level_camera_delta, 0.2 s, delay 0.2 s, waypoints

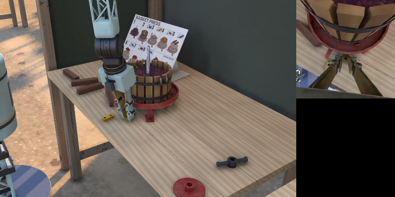R -87 741 1251, 16 97 20, 80 0 -60, 20. Camera 1531, 0 47 88, 100 0 0

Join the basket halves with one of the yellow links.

R495500486500500500481
